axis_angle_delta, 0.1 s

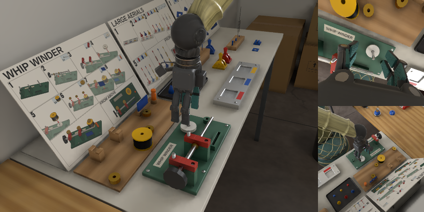R 774 31 88, 3 1 -100, 0 -100 -1, 74. Camera 557 653 537, 36 -75 -55, -91 -40 -5

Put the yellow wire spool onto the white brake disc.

position: 2.9 3.0 1.9; rotation: -0.04 -1.00 0.00 5.7
